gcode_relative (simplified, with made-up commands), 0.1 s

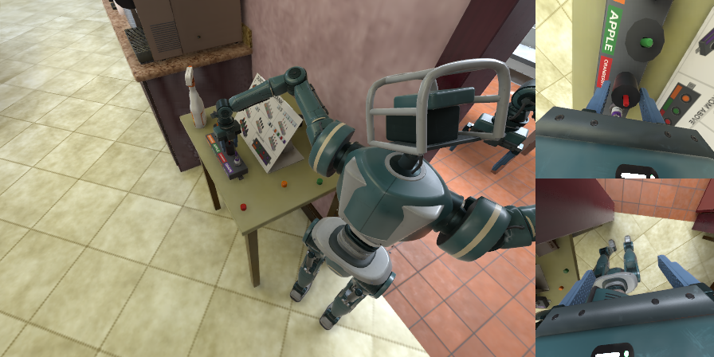R 279 -139 360, -1 0 -100, 0 -100 0, 110. L -19 668 89, 0 0 -100, 96 -28 0, 50. Base. Camera -536 -18 907, 47 41 -78, 66 -75 1

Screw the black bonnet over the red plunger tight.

T2 G91 G1 X0.4 Y0.7 Z-0.1 A-0.1 B0.0 C11.3 S49.6
